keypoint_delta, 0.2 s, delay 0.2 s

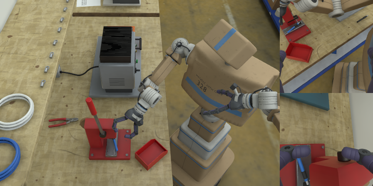R -88 1102 628, -60 63 -50, -76 -64 11, 44, tips 0 -31 130, 0 30 130. L 330 937 702, -67 61 42, 55 3 83, 126, tips 0 75 146, 0 -74 147. Camera 1335, 0 78 63, 100 -1 0

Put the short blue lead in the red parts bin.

R505578464529549607515559560t500500501i500500500 L500500500
